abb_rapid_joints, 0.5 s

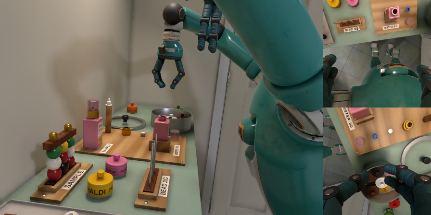R joints 143 62 -86 105 121 -92 76, 442 -94 1052, 0 0 -100, 100 -6 0, 22, tips 0 -20 146, 12 19 146, -12 19 147. L joints 157 67 -69 112 -38 106 1, 286 106 1182, 0 0 -100, 0 -100 0, 126, tips 0 75 145, 12 -74 147, -12 -74 147. Torso joints 385. Base. Camera 220 695 1154, 28 -93 -22, -95 -30 8
T_ROB_R: MoveAbsJ [143.4,62.1,-86.4,104.5,120.9,-92.1,75.7], vmax, fine, tool0;
T_ROB_R: g_MoveTo 22.0;
T_ROB_R: Set_thumb [0.0,-20.0,145.6];
T_ROB_R: Set_index [11.5,18.8,146.1];
T_ROB_R: Set_middle [-11.5,19.2,146.8];
T_ROB_L: MoveAbsJ [156.8,66.9,-68.8,112.1,-37.6,106.2,1.4], vmax, fine, tool0;
T_ROB_L: g_MoveTo 126.1;
T_ROB_L: Set_thumb [0.0,75.1,145.4];
T_ROB_L: Set_index [11.5,-74.0,146.6];
T_ROB_L: Set_middle [-11.5,-74.0,146.5];
Set_torso [385.4];
Set_base [0.0,0.0,0.0];

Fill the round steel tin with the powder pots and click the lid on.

T_ROB_R: MoveAbsJ [143.3,62.5,-86.4,104.7,120.8,-92.1,75.6], vmax, fine, tool0;
T_ROB_R: g_MoveTo 22.1;
T_ROB_R: Set_thumb [0.0,-20.2,145.5];
T_ROB_R: Set_index [11.5,18.9,146.0];
T_ROB_R: Set_middle [-11.5,19.5,146.9];
T_ROB_L: MoveAbsJ [156.9,66.4,-68.9,111.9,-37.7,106.1,1.6], vmax, fine, tool0;
Set_base [-0.7,50.8,3.8];
